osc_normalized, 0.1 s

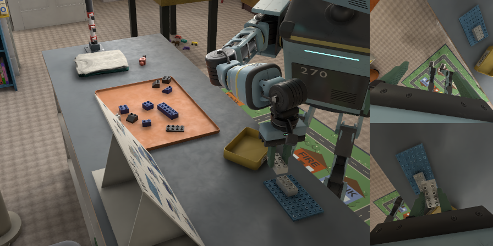R 589 -35 105, -1 1 -100, 66 -75 -1, 30. L 428 204 235, 0 0 -100, 0 -100 0, 110. Base. Camera 1453 130 780, -74 -39 -55, -46 89 0

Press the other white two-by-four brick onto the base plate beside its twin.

[0.049, 0.131, -0.025, 0.000, -0.002, 0.035, 1.00, 0.000, 0.000, 0.000, 0.000, 0.000, 0.000, -1.00, 0.000, 0.000, 0.000]
